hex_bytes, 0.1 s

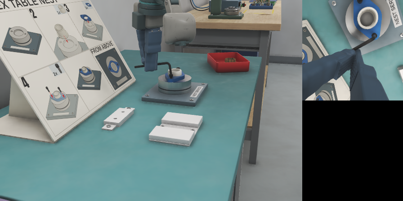R -8 209 816, -6 99 12, 45 14 -88, 0. Camera 297, -1 35 94, 100 2 0

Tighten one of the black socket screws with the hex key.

8947C58087FD7F77AAFFF
